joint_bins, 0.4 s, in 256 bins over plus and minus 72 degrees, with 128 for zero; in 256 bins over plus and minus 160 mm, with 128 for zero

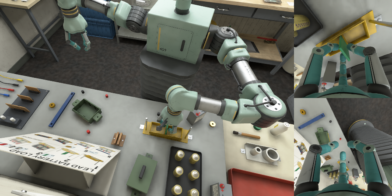R joints 154 77 -119 126 -114 140 42, 290 -387 298, 0 0 -100, -70 71 0, 27, tips 0 -22 146, 19 11 147, -19 10 146. L joints 89 33 -94 119 -125 103 -26, 414 110 79, 0 -2 -100, 17 -98 2, 23, tips 0 20 147, 16 -10 146, -17 -10 146. Torso joints 368. Base. Camera 762 124 776, -54 -20 -82, -38 92 2

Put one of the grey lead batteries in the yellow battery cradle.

128 128 128 128 128 128 128 49 128 128 128 128 128 128 128 128 128 138 129 132 128 137 134 123 55 128 130 128 130 127 128 126 127 128 128 128 128 128
